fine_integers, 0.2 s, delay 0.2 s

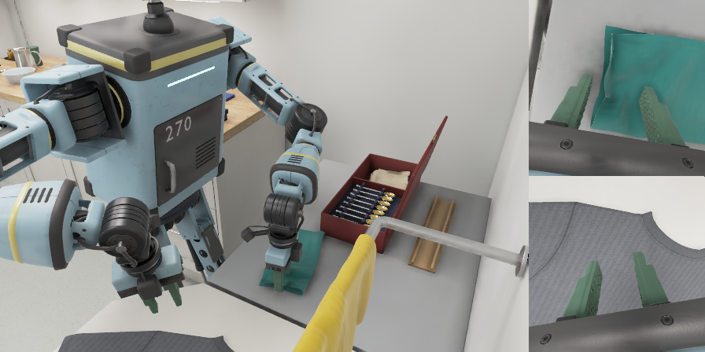R 305 -367 172, 1 21 -98, 71 69 15, 34. L 393 -72 24, 0 1 -100, -18 98 1, 52. Base. Camera 748 -717 750, -46 73 -50, 86 52 -2
30464,-36697,17203,-11750,-28233,-2993,3426,39293,-7210,2355,2904,-31244,-171,5182,0,0,0

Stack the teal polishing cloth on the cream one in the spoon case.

30464,-36710,17196,-11749,-28232,-2992,3426,39225,-7154,1341,2905,-31243,-582,5182,24,3,0
